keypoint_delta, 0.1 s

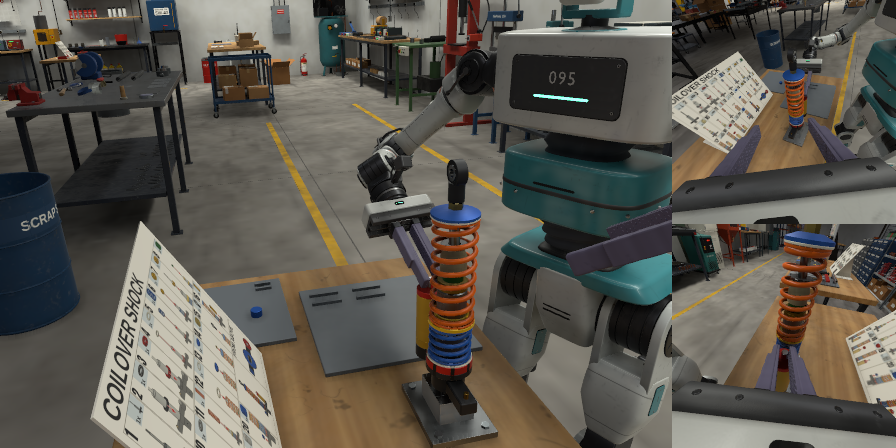R 144 426 809, 30 49 -82, -94 1 -33, 17. L 278 247 522, -55 57 61, 74 0 67, 88. Base. Camera 1357, -2 37 93, 100 4 0

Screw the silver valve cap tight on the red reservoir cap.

R485520506523461493525461488 L500500500 B500500500
